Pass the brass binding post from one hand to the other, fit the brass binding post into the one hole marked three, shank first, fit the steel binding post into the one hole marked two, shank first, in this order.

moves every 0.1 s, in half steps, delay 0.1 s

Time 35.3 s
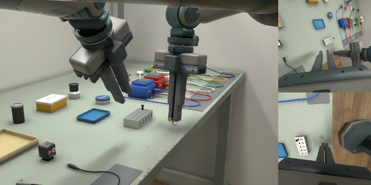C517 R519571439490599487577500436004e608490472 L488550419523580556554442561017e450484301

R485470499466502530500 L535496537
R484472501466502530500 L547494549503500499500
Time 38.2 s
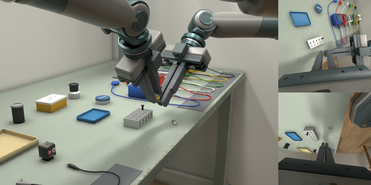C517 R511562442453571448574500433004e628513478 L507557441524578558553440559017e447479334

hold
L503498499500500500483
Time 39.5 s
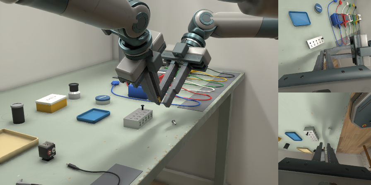C517 R511562442453571448574500433020e628513479 L507557441524578558553440560009e447479334

R551478533500498500500 L496492500495500506500
R567476541504494497500 L490494506490500511500
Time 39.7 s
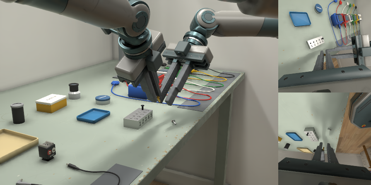C517 R515560445453571448575500433020e632512480 L507557441523579557554441560009e447479334

R575478538507488495507 L484498515483500516500e512460557
R578480531514478489500 L476502522477500520500
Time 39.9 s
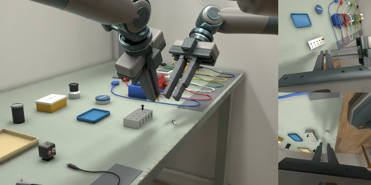C517 R521558448455573448576500435027e636510482 L506557442520582553556446562009e448476338

R574484522523466484500 L474504525473500525500
R566486516531456482500 L471506528469500527500
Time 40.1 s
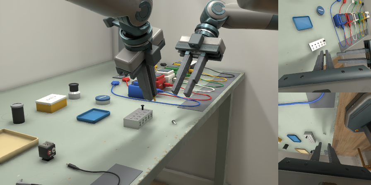C517 R528557451463577448581501442027e638507483 L503557444515587547560455566009e450472345

R557488512536450480500e459428498 L471506528468500529500
R553488510538446481500 L471508528467500531500
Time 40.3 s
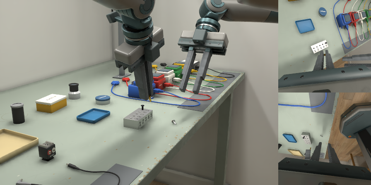C517 R533556452474584452589502454027e635501483 L500558447507592538563466570009e452467353

R550488511542446482500 L474510527470500530500
R549488513545446486500 L475514524471500528500
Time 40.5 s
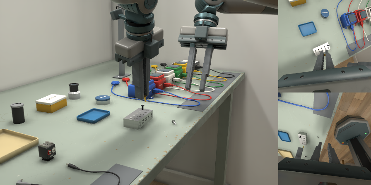C517 R537555453486590459595501470027e632495482 L498559449499596529566479573009e456464363

R547486514545446490500 L479516521475500524500
R546486516546446493500 L483516516480500519500
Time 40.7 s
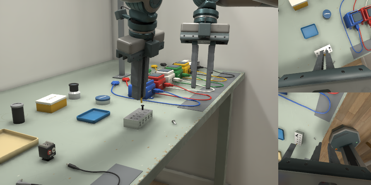C517 R541555454495595471599501486027e629490482 L495561451492597521567490574009e460462370

R544484515546446498500 L490514511487500514500
R541484516545446499500 L496512505
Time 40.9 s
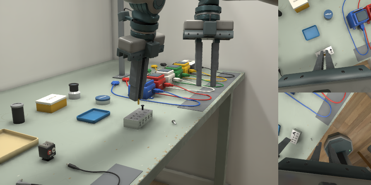C517 R544554456499599484600501502027e629485481 L494562453487598516567497574009e462462375

R534486512537454502500e507458499 L499508502498500504500
hold
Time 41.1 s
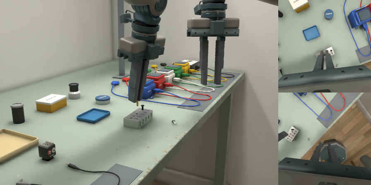C517 R548552457500600496598500518027e629481481 L494563453486598515567498574009e463462376

hold
hold
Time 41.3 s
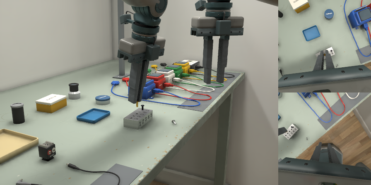C517 R548552457500600500597500523027e630479481 L494564453486598515567498574009e463462377

hold
R503498499500500500500
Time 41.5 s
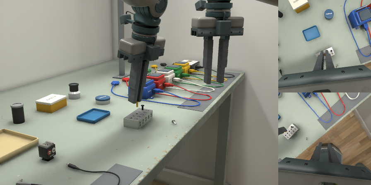C517 R548552457500600500597500523027e630479481 L494564453486598515567498574009e463462377

L502500496
L502504496501498503500
L502508496
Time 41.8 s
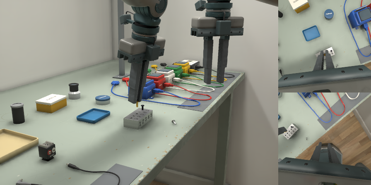C517 R548552457500600500597500523027e630479481 L494564453486598515567498574009e463463377

L504510497e503504508
L503510499502500501500
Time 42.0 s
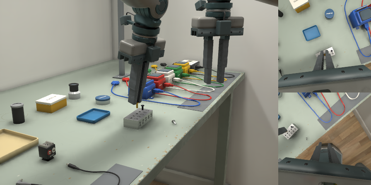C517 R548552457500600500597500523027e630479481 L494565453485598515567499575009e463463377

L503510499
L503510499e495524502
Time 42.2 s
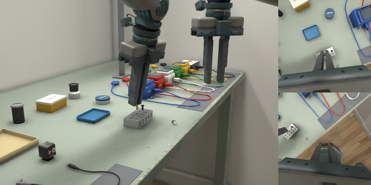C517 R548552457500600500597500523027e630479481 L494566453485598515567499575009e463463377

L501508498e493530501
L501508498e493530501
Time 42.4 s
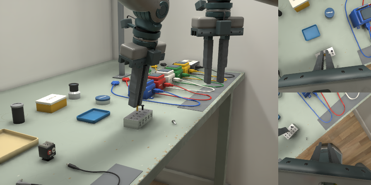C517 R548552457500600500597500523027e630479481 L494567452485598516567498575009e462465377

L501506498e496520503
L503506499
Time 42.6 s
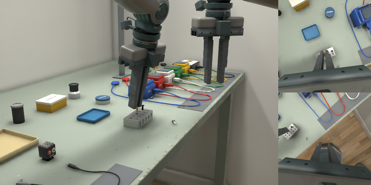C517 R548552457500600500597500523027e630479481 L494568452485598516567498575009e462467377

L503506499
R503498499 L502506501
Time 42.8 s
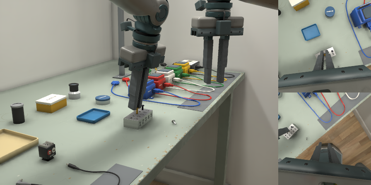C517 R548552457500600500597500523027e630479481 L494569452485598516567498575009e462468377

L503508499
L503510499
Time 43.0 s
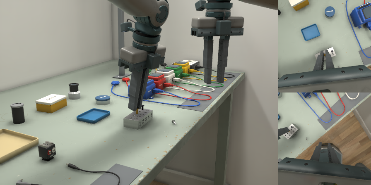C517 R548552457500600500597500523027e630479481 L494569453485598516567498575009e462468377

L503510499
L503508499
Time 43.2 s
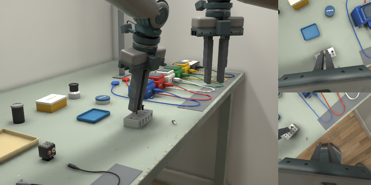C517 R548552457500600500597500523027e630479481 L494570453485598516567498574009e462469377

hold
hold
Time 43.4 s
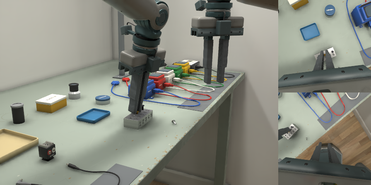C517 R548552457500600500597500523027e630479481 L494571453485598516567498574009e462469378

hold
L503496499500500500510
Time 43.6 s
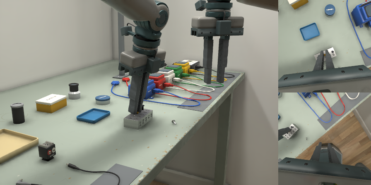C517 R548552457500600500597500523027e630479481 L494571453485598516567498574009e462469378

L503496499500500500505
hold
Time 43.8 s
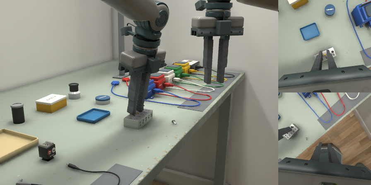C517 R548552457500600500597500523027e630479481 L494571453485598516567498574014e462469378

L501498498
L501496498
L501480498500502500500
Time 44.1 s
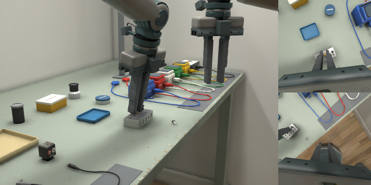C517 R548552457500600500597500523027e630479481 L494571453485598516567498574014e462469377

L502462501504508497500
L501450503508520493503
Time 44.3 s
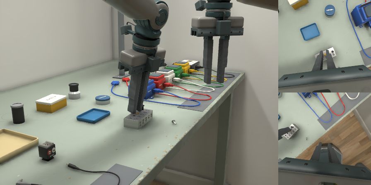C517 R548552458500600500597500523027e630479481 L494569453486598516568498573014e461468376

L497452505511530487500
L495458506513544482500
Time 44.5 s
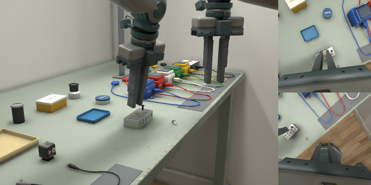C517 R549552457500600500597500523027e630479481 L494564453490597520573493568017e459467372

R501498498 L495466506514556476500e464520427
R494502495 L495470506516564472500
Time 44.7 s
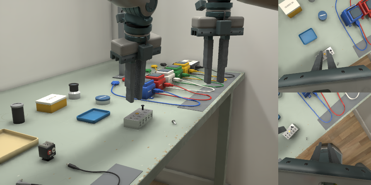C517 R548552457500600500597500523027e630479481 L493562454500597525582486555017e456469365

R481506489 L495470506516566468500
R459516478500498500500 L496470505512568466500
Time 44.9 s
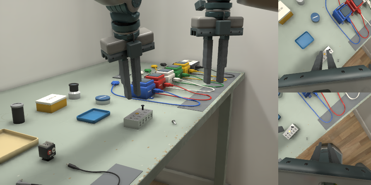C517 R547552457500600500597500523027e629479481 L492559454514595528590476537017e453472359

R438524468 L497470501508568464500
R416540457 L496468498506568465500
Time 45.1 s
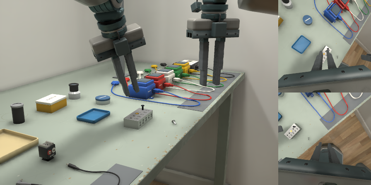C517 R542554454500600499597500523027e623481479 L492557454530592525592465518017e451477356

R405550452502498501500 L495468496501568465500
R411558455 L496466494500568464500
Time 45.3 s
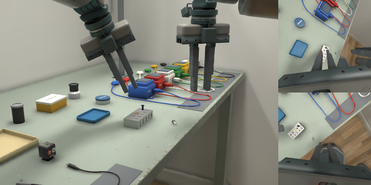C517 R534559450501600499597499524027e615484476 L491554454544588519590456499017e451481358

R423560461502496501500e417538455 L497468492497566465500e526534575
R447554472 L501476494498546477500
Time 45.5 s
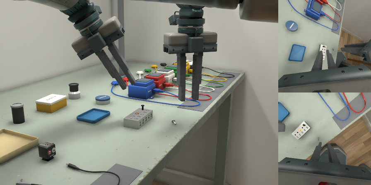C517 R527564447501600500597499524027e607487472 L490552454556582508582446482017e453484363

R465546481 L504486497499524488500
R483526489 L504492497
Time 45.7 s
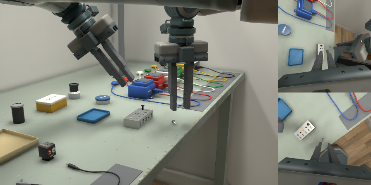C517 R523569445501600500597499525027e603490469 L490550453561579502577442474017e455485367

hold
hold
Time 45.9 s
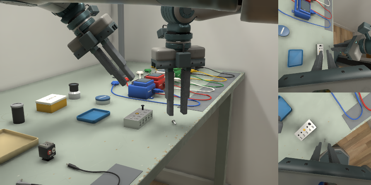C517 R522570444501600500597499525027e602491469 L490550453561579502577442474017e455485367

hold
hold
hold
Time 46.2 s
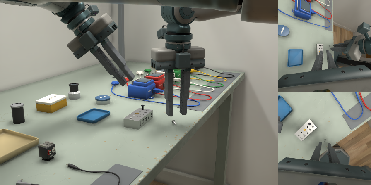C517 R522570444501600500597499525027e602491469 L490550453561579502577442474017e455485367

R503512499499500502494 L503498499
R503524499499500502491
R504532500
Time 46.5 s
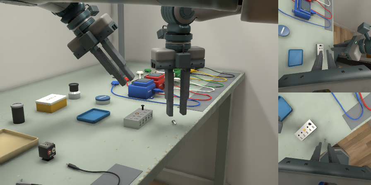C517 R522571444500600500597500525018e602492469 L490550453561579502577442474017e455485367

R504528502
R502524501
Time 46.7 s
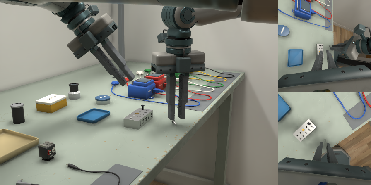C517 R522574444500600500597500525018e602494469 L490550453561579502577442474017e455485368

R502520501
R501514498
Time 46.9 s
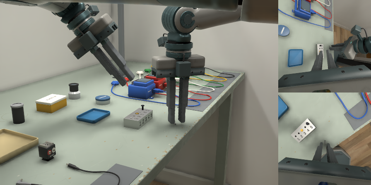C517 R522577445500600500597500525018e602496469 L490550453561579502577442474017e455485368

R503510499
hold
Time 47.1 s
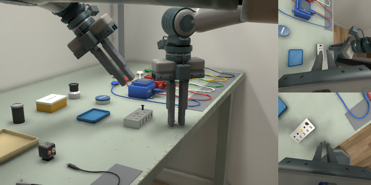C517 R522578445500600500597500525018e602496469 L490550453561579502577442474017e455485367

R503502499
R503500499499498502482
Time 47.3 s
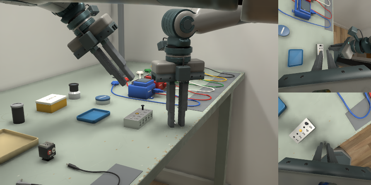C517 R522578445500600500597500525018e602497469 L490550453561579502577442474017e455485367

hold
hold
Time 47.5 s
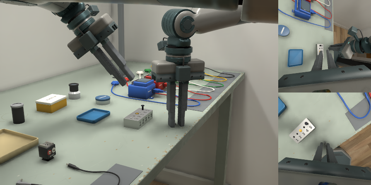C517 R522578445499600500597501526004e603497469 L490550453561579502577442474017e455485368

R503500499500500500500
hold
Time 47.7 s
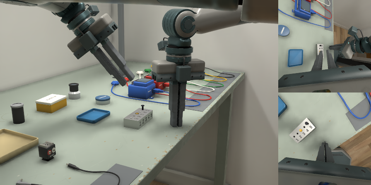C517 R522578444499600500597501526004e603497469 L490550453561579502577442474017e455485368

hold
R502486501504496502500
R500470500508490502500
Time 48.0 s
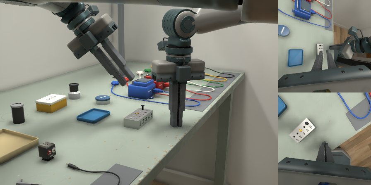C517 R522578444499600500597501526004e603496469 L490550453561579502577442474017e455485368

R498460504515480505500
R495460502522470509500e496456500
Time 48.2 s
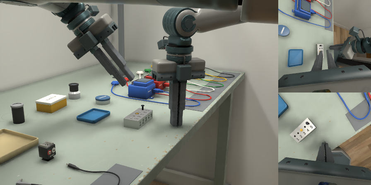C517 R521576445498600502596501529004e603494469 L490550453561579502577442474017e455485368

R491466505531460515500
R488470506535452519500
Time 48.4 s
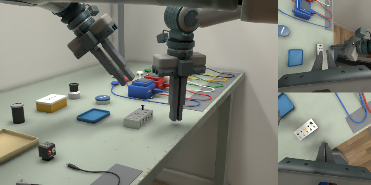C517 R521573445495599509592501538005e603489469 L490550453561579502577442474017e455485367

R487472505536448522500 L505498498
R485472504535446524500 L511496496
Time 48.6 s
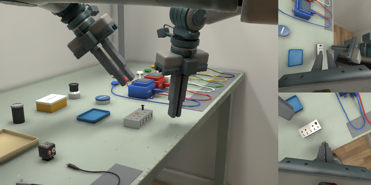C517 R520570446487597519585501552004e604486470 L490550453561579502577442474017e455485367

R484470501533446527500 L525496490
R481472498532446531500 L540494486
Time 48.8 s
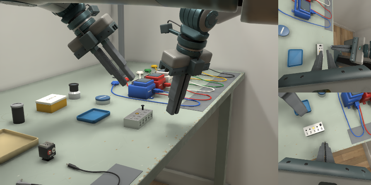C517 R518568446476594526576501565004e606484471 L491550453561579501577442474017e454485367

R480474495529446536500e544494524 L556496480498500499500
R477476493525446536500e550506526 L563500480
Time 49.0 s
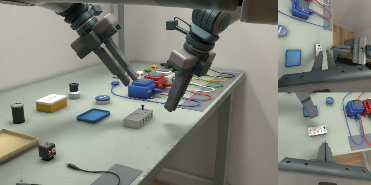C517 R516566446463588530564501577004e609483473 L494550452561580502577442474017e454485366

R478480491521452535500e550514526 L561508479499502497500
R478484490516458530500e550526526 L552514481
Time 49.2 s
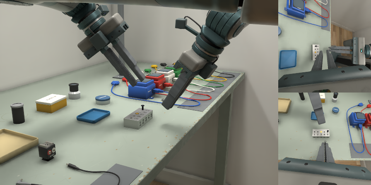C517 R514564445449581529550501586004e614484475 L500550450561579501577441474017e454485365

R485486490511468523500 L538518485
R490490493507478517500 L525518490
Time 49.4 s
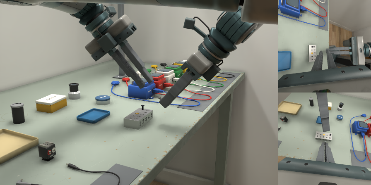C517 R512563445439575526539500592004e617486477 L504551448561579501576441474017e453485364

R495494496 L514512494
R499496497
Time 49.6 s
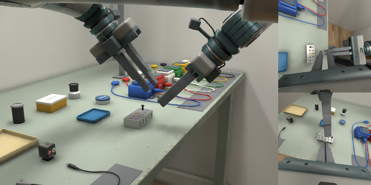C517 R511562444434571523534500594004e619487478 L506553448562579500576441474017e453486364

hold
hold
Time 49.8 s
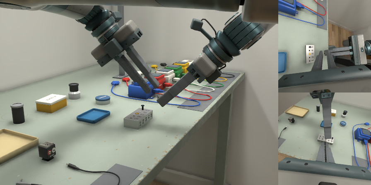C517 R511562444433571523533500594004e619487478 L506554448562579501576441474017e453486364

hold
L507504499
L511508496
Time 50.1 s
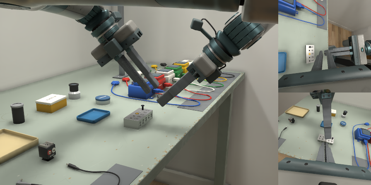C517 R511562444433571523533500594004e619487478 L506554448562579501576441474017e453487364

L513512495
L513512495
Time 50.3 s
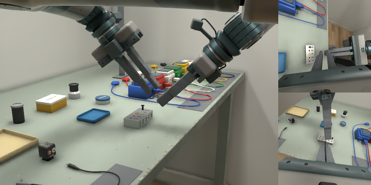C517 R511562444433571523533500594004e619487478 L507555447562579501576441473017e453487364

L511510496
L511508496
